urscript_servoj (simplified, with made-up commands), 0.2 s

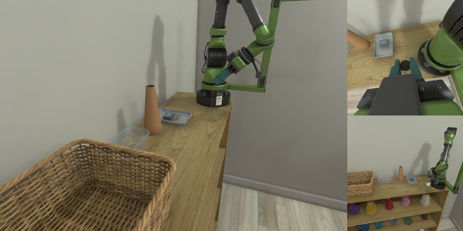R joints -21 -2 33 143 -52 94 128, 135 37 150, 0 -71 -71, -100 0 0, 27. Camera 947 148 357, -85 -32 -42, -35 94 -1
servoj([-0.3652, -0.0409, 0.5790, 2.4934, -0.9112, 1.6470, 2.2426])
rq_move(182)

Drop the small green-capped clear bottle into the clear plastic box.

servoj([-0.3641, -0.0401, 0.5784, 2.4921, -0.9139, 1.6482, 2.2405])
rq_move(195)
